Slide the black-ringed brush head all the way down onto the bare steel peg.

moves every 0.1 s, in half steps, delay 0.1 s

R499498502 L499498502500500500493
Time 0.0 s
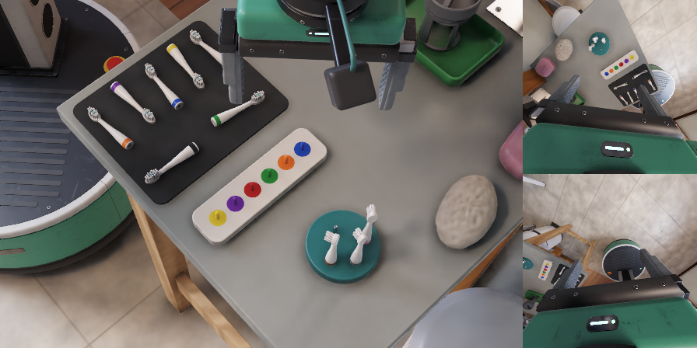C564 R388613304500600500400500504110e303583336 L510630335500600500400500506110e534613417

L491504504
L477516508500500500491
R497498503 L462530513503504497500e501496504
L448542515507508496493e504472507
L436550516511514493500e503410503
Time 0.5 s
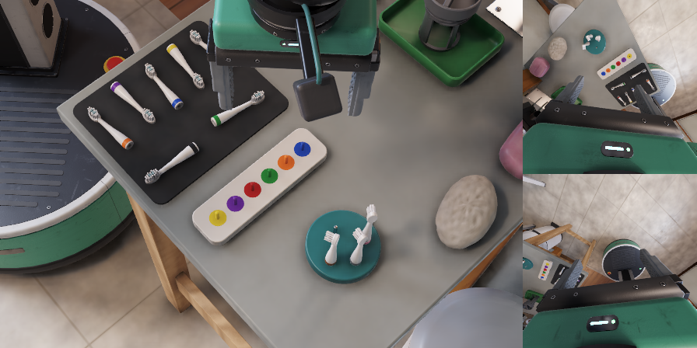C564 R388613304500600500400500504110e304583336 L504635336501600502400501508089e534614417

L434556518516520490493e494346493
L439554519520524489500
L447548517522526490493
L452542514522526490500
L460538512522526489493
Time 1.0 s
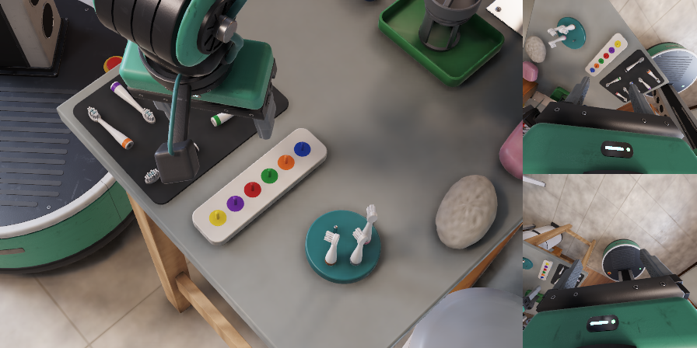C564 R388613305500600500400500504110e303583336 L489649341512598518404507527074e531582411

L464534511522528489500
L465532510522528490493
L470530511522526490500
L472528511522526489493
L474528510522526489500
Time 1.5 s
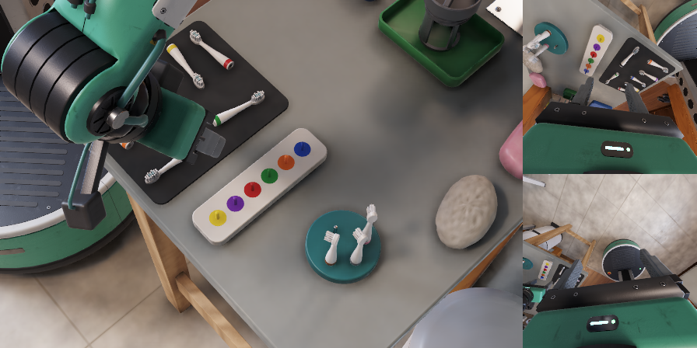C564 R388613304500600500400500504110e304583336 L481658343529590533414508551054e519566390

L474530510522526489493
L476530512522526489500
L478530511522526489492
L482530511520524489500
L486528510517520492493
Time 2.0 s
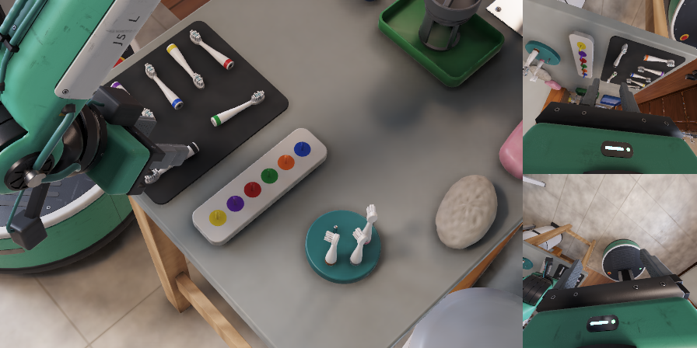C564 R388613304500600500400500504110e304583336 L475667345547578541430504571038e504563369

L488526511515516492500
L493526512511512493500
R499498502 L495524512507508496500
L498520509
L499514506
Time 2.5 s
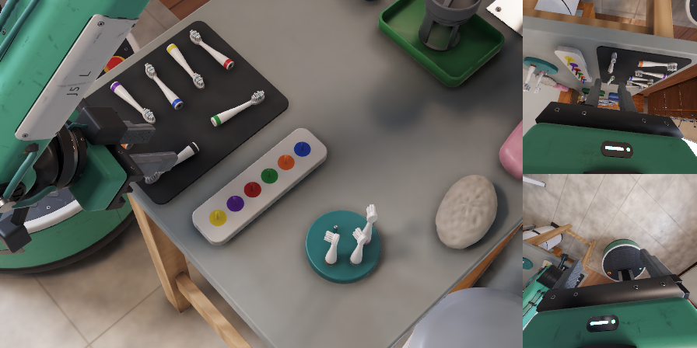C564 R388613304500600500400500504110e304583336 L473674348556570543439500579031e495566358

L501508506
L501504504
hold
hold
L499498502
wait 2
L497496505
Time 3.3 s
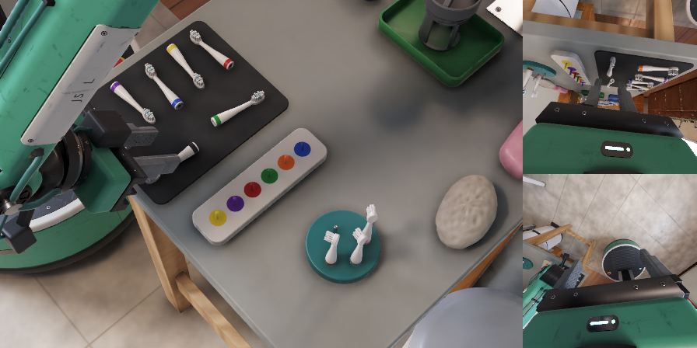C564 R388613304500600500400500504110e304583336 L473676348556571543439500579031e495568357

hold
hold
L500498502500500500495
L505504505
L511514510500500500496
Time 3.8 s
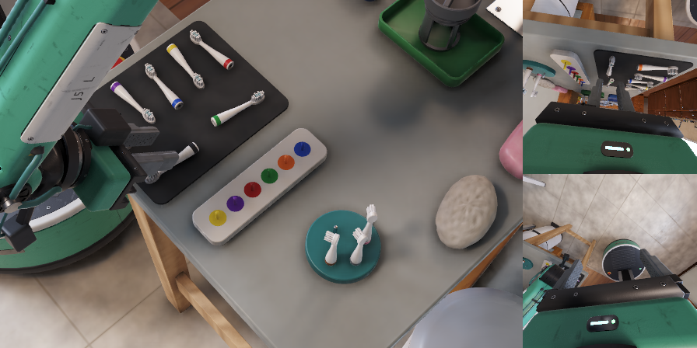C564 R388613304500600500400500504110e304583336 L473676348556571543439500579026e495568357

L516524515500498500500e515522501
L518528516
L518524514498498500500
L513518511
L506512509
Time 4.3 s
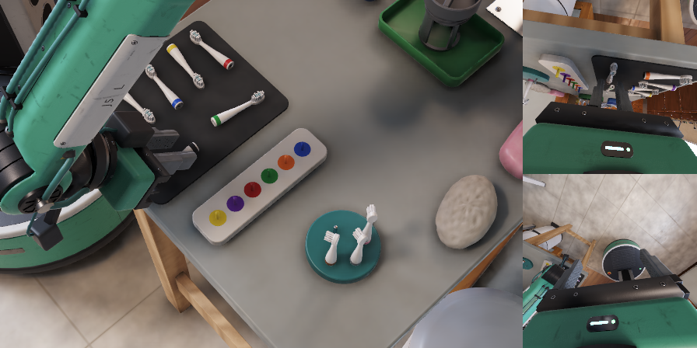C564 R388613304500600500400500504110e304583336 L478683351555571544438500578023e499572358

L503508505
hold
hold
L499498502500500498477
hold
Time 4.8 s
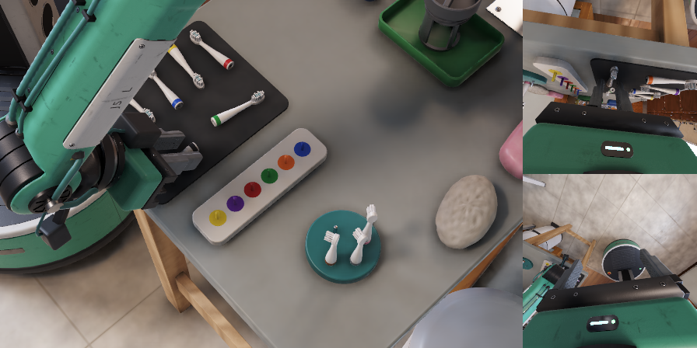C564 R388613304500600500400500504110e304583336 L479685352555571544438500578021e499573358

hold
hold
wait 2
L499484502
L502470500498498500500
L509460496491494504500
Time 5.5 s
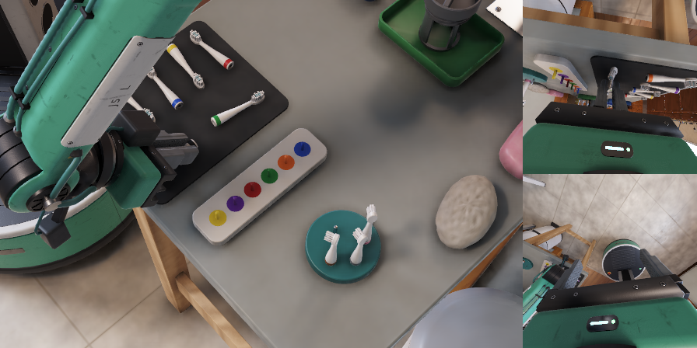C564 R388613304500600500400500504110e304583336 L479683352555571544438500578010e499573358

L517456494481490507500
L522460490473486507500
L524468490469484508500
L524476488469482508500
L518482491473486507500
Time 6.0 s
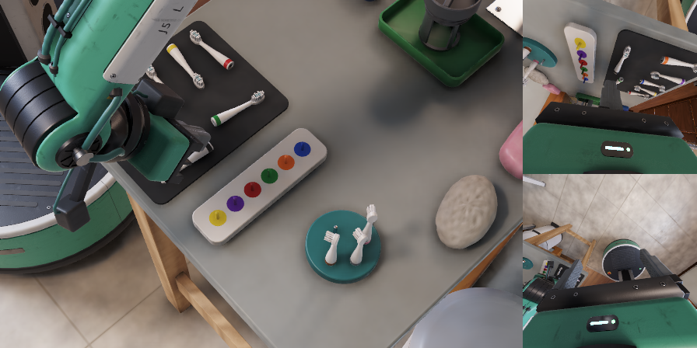C564 R388613305500600500400500504110e304583336 L484674350546583533429511569000e511567374

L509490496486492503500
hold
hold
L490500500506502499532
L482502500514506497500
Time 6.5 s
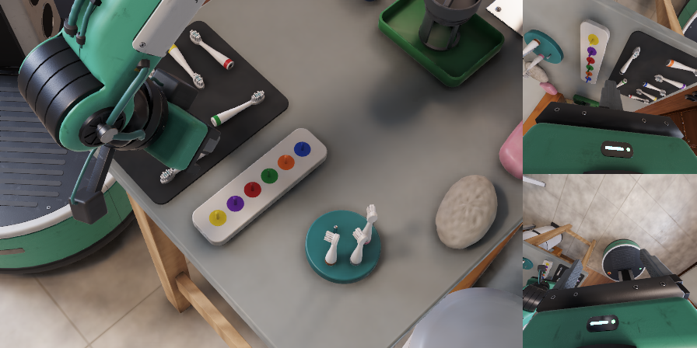C564 R388613304500600500400500504110e304583336 L486672348542586528425515564000e516567383

L475506498523512492500
L475508498529514491500
L477506499529512491500
L482506502523510494500
L486506503516508496500
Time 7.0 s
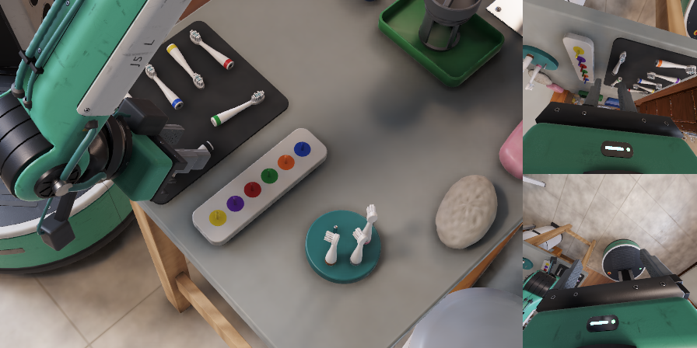C564 R388613304500600500400500504110e304583336 L480674348551575542433505574032e505566367

L488506503512506497500
L490502500
L492502500504502499500
L494502501
hold
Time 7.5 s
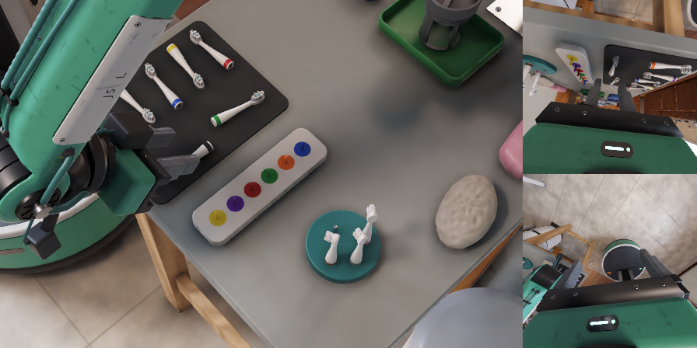C564 R388613304500600500400500504110e304583336 L478676347554571545436500577032e499568360

hold
L498498500
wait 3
L502506508500500500495
L507514513500500500491
L514524517
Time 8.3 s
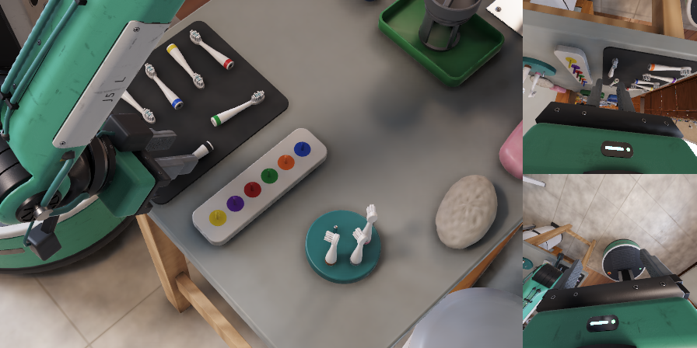C564 R388613304500600500400500504110e304583336 L478677348554571546436500577023e499569359

L517528519
L515526519
L512520514
L506512509
L503506505
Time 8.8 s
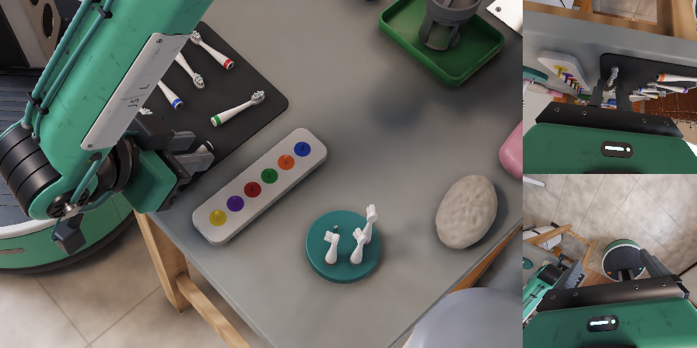C564 R388613304500600500400500504110e304583336 L482684352554571546436500577023e501572360

L501502504
hold
hold
L499498502500502498477
hold
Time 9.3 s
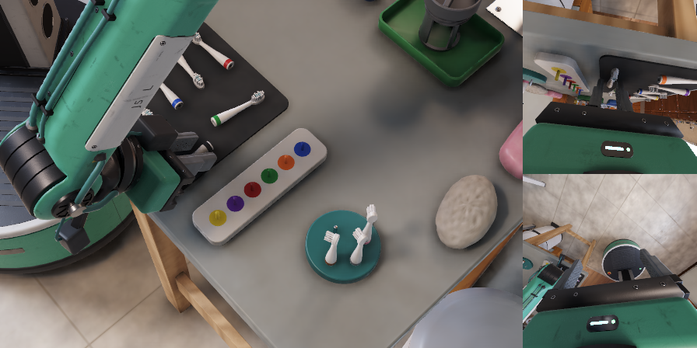C564 R388613304500600500400500504110e304583336 L483685352554571546436500577021e501573360

L499498502500500500500
hold
hold
hold
L500484500
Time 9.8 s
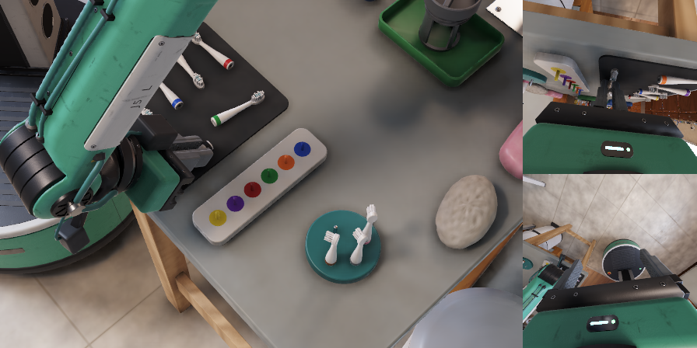C564 R388613304500600500400500504110e304583336 L483685352554571545436500577009e501573359

L502470500498498500500
L507460496490494500500
L513458493480488503500
L518460489474484502500
L520468489470480503500
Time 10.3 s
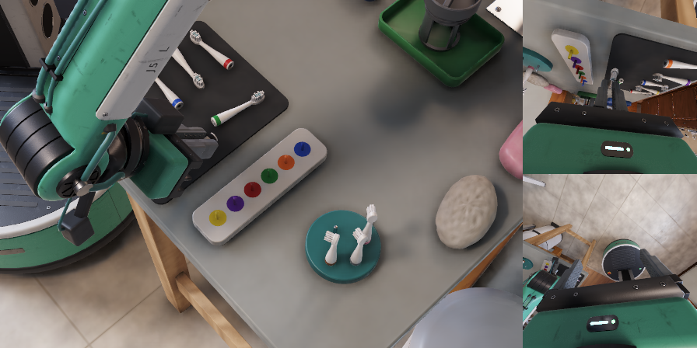C564 R388613304500600500400500504110e304583336 L485677351550576541431506573009e506568367

L518476489468480504500
L518480489468480506500
L518482489470480503500
L518484489470480503500
L518486489468480504500
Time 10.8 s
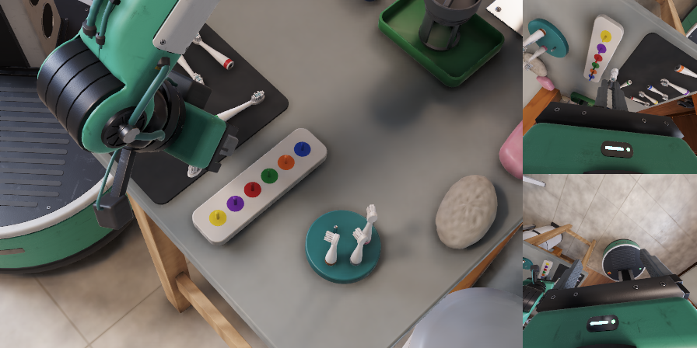C564 R388613305500600500400500504110e304583336 L490672347541587527419521555009e517567385

L518488489468480504500
L518490489468480504500
L518490489468480504500
L518492489468480506500
L518492489468480506500
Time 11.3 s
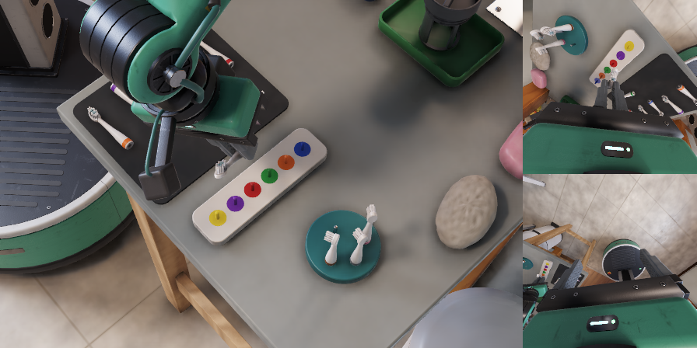C564 R388613304500600500400500504110e304583336 L495669344534594507410530531009e527574404

L516494490468482504500
L516494490470482503500
L518494489470480503500
L518494489468480504500
L518496489468480504500
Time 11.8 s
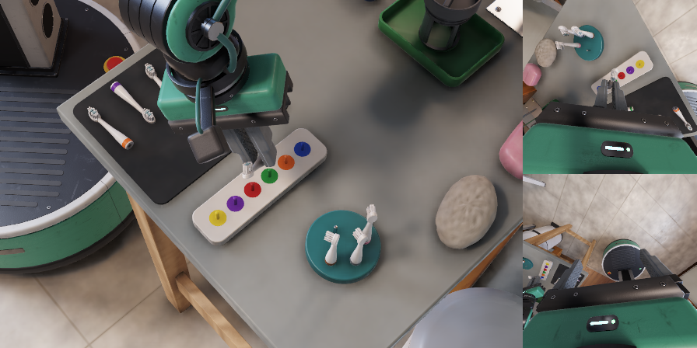C564 R388613304500600500400500504110e304583336 L501669341530594486405531505009e531578418

L518496489468480506500
L518496488468482506500
L518498488468482504500
L519498487468480504500
L519500487468480506500
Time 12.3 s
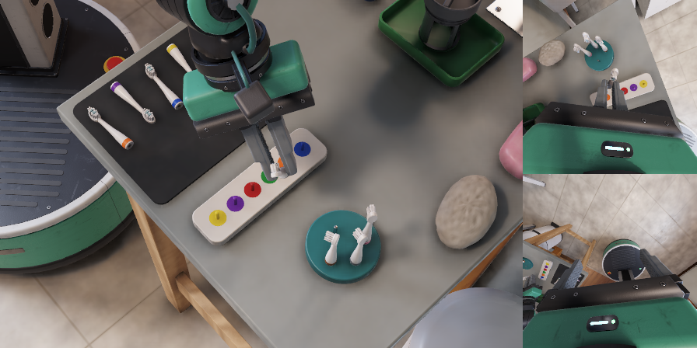C564 R388613305500600500400500504110e304583336 L506669337531588464405525480009e529572425

L519500487468480506500
L521502487468480504500
L521504485468480504500
L521506485468480504500
L519508485472482505500
